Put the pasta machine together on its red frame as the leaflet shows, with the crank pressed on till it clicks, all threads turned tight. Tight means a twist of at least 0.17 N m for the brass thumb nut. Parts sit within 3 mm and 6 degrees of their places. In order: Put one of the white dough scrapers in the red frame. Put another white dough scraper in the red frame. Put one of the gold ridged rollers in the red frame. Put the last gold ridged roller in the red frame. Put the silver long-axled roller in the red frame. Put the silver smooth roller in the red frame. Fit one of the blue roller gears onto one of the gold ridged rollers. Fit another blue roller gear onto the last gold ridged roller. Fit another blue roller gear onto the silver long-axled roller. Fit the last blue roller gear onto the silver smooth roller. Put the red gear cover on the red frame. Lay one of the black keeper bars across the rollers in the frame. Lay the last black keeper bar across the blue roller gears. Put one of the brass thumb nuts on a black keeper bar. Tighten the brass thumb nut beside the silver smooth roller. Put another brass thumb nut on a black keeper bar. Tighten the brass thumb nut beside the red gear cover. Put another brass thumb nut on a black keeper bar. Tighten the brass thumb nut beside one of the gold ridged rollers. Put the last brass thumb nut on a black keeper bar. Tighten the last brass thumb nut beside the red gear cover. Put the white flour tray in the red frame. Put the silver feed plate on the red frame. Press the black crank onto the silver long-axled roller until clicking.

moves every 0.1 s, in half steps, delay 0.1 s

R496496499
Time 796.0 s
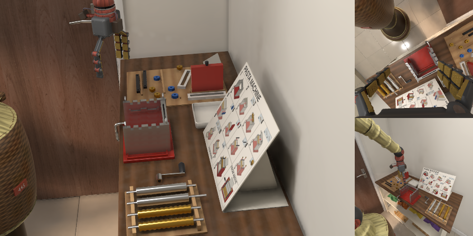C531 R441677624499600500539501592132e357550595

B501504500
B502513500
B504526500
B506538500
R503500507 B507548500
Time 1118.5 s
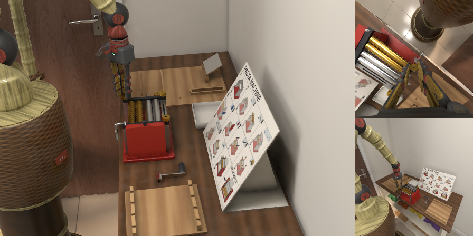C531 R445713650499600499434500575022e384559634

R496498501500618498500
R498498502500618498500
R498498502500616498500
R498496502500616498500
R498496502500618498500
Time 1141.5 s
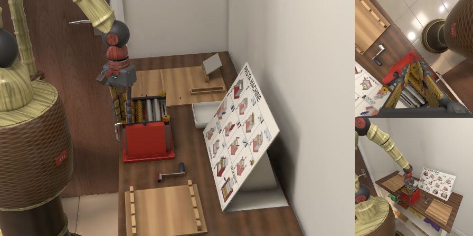C531 R449712609499600498421500561022e385560620

R497498497498614498500
R497498497498614498500
R497498497499616496500
R496498499499616496500
R496498499498614498500
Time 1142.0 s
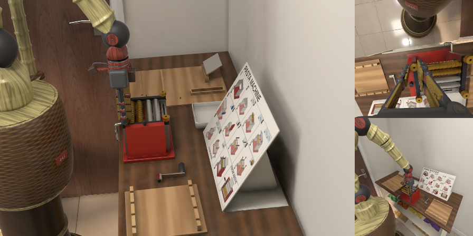C531 R449712609499600499500501600022e385560620

R496498499498614498500
R496498499500614498500
R496498499498614498500
R498498500498614498500
R498498500499614496500
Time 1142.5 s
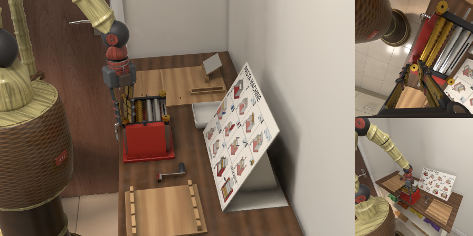C531 R449712609499600498590502543022e385560620

R498498500501614496500
R498498500501614496500
R498498500500614498500
R498498500498614498500
R498496500499614496500
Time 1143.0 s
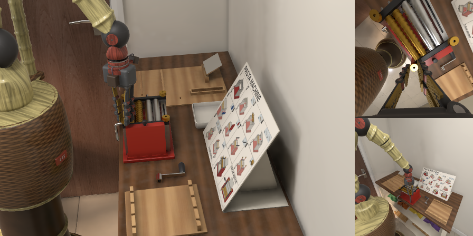C531 R449713609498600499584501446022e385560620

R498496500499614496500
R498496500498606498500
R498496498498568498500
Re497510503
R498496498498504500500
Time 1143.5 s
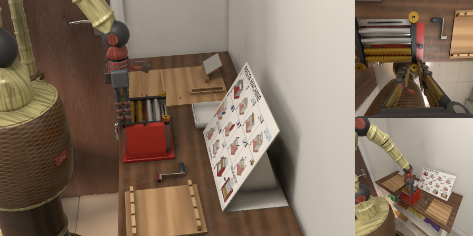C531 R449713609499600499513499401022e385560620

hold
hold
R498496500500500500510
hold
hold
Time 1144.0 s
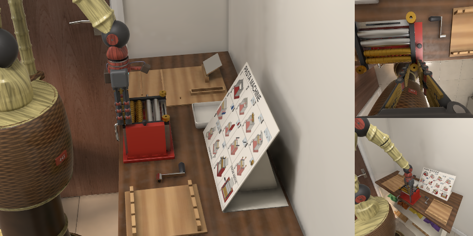C531 R449713610499600498508498400022e384561620

hold
R496498499
hold
R497498497500494500500
R497498497500454500500
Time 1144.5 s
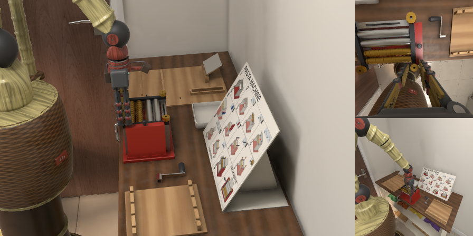C531 R449712610499600498508498400032e384561620

R496498499500410500500
R496496499500388502500
R496496499502384502500
R496496499502384502500
R497498497502384502500
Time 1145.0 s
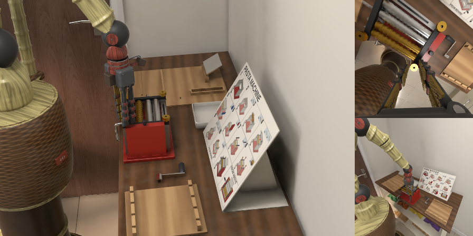C531 R449712609499600498573499431032e384561620

R498496498500382502500
R498496498500382502500
R498496500502384502500
R497498497502384502500
R498498498502384502500
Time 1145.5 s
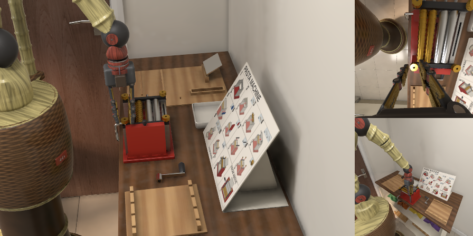C531 R449712609499600498596502528032e385560620

R498498498500382502500
R498498500500382502500
R496498499500384502500
R496496499502384502500
R498496500502384502500
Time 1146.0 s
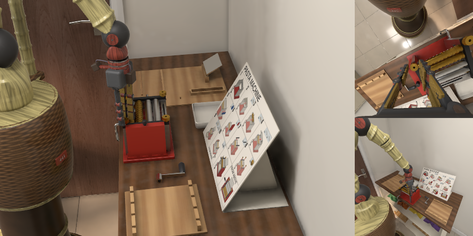C531 R449713609499600498524502597032e385560620

R498498498502382502500
R498498500500382502500
R498496500500384500500
R498496500500384500500
R498496500500384502500
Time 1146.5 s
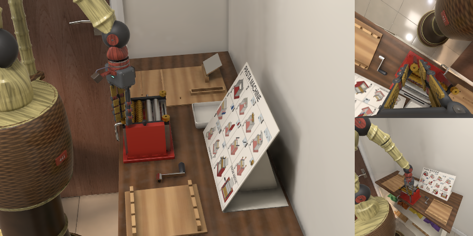C531 R449713609499600498428501569032e385560620

R498498500500382502500
R498498500502382502500
R498498500502384502500
R498496500500384502500
R496496501500384502500
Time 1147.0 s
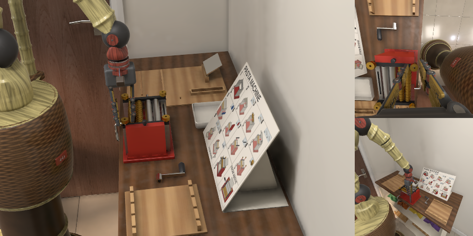C531 R449713609499600498404499472032e386560620

R496496501500382502500
R496498499502390502500
R496498499502430500500
R498498498500472500500
R498496500
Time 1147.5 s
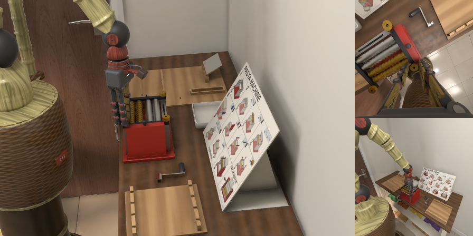C531 R449713609499600498464498407032e386559620

hold
R496496499500502500483
hold
hold
hold
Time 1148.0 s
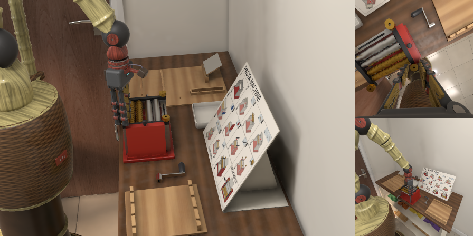C531 R449712609499600498466498406032e386559620

hold
hold
hold
hold
R498498500500508498490
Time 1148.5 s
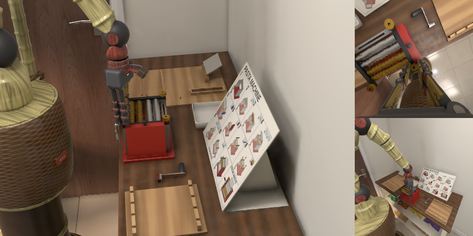C531 R449712609499600498466498406022e386559620

R498498500500546498500
R500498498500588498500
R500498498500612498500
R500498498501616496500
R498496498499616496500
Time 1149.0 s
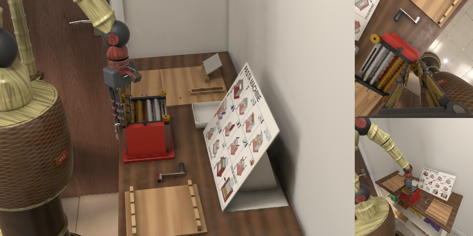C531 R449713609498600498424498435022e386560620

R498496498499616496500
R498496498498616498500
R499496496500618498500
R499496496499618496500
R499496496499616496500
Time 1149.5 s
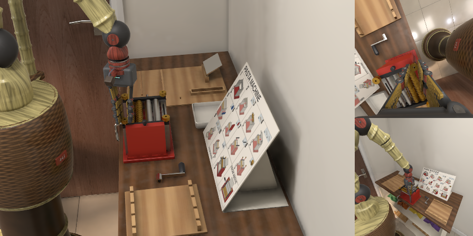C531 R449713609498600498403499523022e386560620

R497496497499616496500
R497496497498616498500
R497496497498616498500
R497496497498616498500
R497496497498618498500
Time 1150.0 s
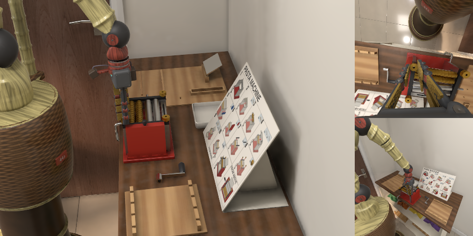C531 R449713609499600499481501598022e386560620

R497496497498618498500
R497496497498616498500
R496496499498616498500
R496496499498616498500
R496496499498616498500
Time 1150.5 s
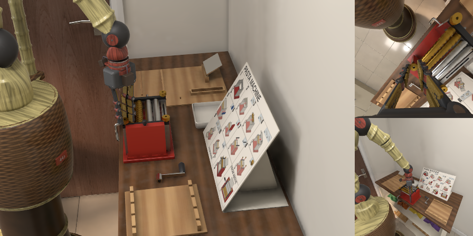C531 R449713609499600499575502566022e386560620

R496496499498618498500
R496496499499618496500
R496496499499616496500
R496496499499616496500
R498496502500616498500
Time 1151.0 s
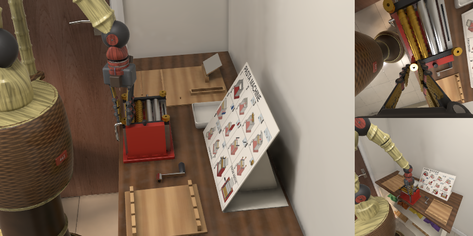C531 R449713609499600498595500468022e385560620

R498496500500618498500
R498496500499618496500
R498496500499610496500
R498496500498570498500
hold
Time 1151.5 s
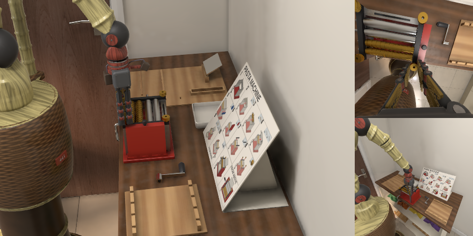C531 R449713609499600499522499402022e385560620

hold
hold
R498496500500500500510
hold
hold
hold
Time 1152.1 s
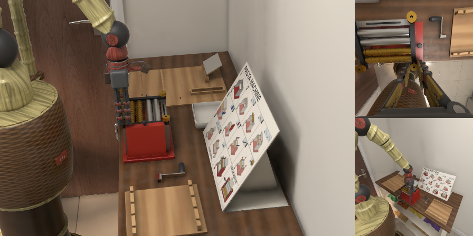C531 R449713609499600499510499400024e385560620

hold
hold
R496498499500476500500
R496498499500432500500
R496496499500398502500
